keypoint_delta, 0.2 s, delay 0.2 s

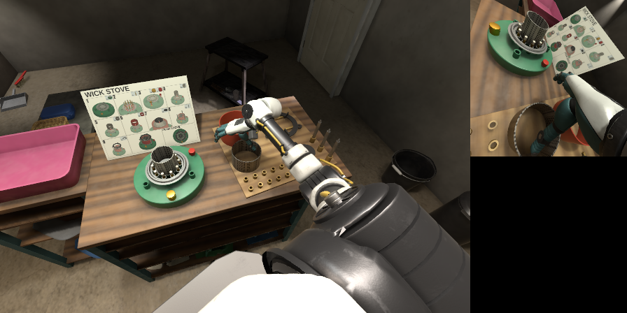R -2 648 565, -1 100 -1, -95 0 31, 96, tips 15 -31 111, 21 125 112, 4 125 113, -13 126 109, -29 121 88. Base. Head -39 52. Camera 775, 0 79 62, 100 0 0

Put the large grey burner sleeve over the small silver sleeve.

R547519508500500502500500501t500500500i500500500m500500500r500500500l500500500 B500500500 E500500
